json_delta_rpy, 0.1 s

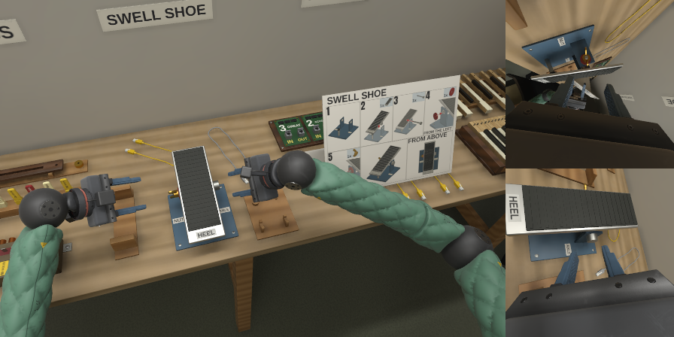R 887 74 116, 51 54 -67, 80 -2 60, 44. L 902 320 150, 30 -83 -47, 82 -3 57, 58. Base. Camera 315 225 881, 61 -21 -77, -31 -95 2

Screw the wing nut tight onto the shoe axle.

{"right": {"position": {"x": -7.6, "y": -5.0, "z": 6.5}}, "left": {"position": {"x": -0.4, "y": 0.0, "z": 0.4}}}
